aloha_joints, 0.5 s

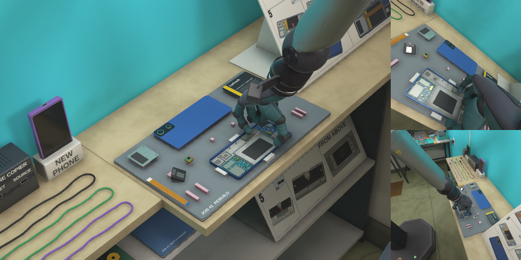R joints 28 63 15 93 -21 1 -7, 576 -112 26, -17 0 -99, 98 7 -17, 38, tips 15 10 115, 15 82 115, 7 43 74, -9 41 65, -21 39 59. Torso joints 832. Camera -85 541 834, 61 -46 -64, -64 -76 -6
[0.494, 1.095, 0.260, 1.623, -0.367, 0.014, -0.125, 0.40, 0.015, 0.010, 0.115, 0.015, 0.082, 0.115, 0.007, 0.043, 0.074, -0.009, 0.041, 0.065, -0.021, 0.039, 0.059, 0.832]

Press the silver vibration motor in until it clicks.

[0.476, 1.123, 0.240, 1.606, -0.364, 0.005, -0.122, 0.41, 0.015, 0.010, 0.115, 0.015, 0.087, 0.118, 0.007, 0.043, 0.074, -0.010, 0.040, 0.065, -0.021, 0.039, 0.059, 0.832]
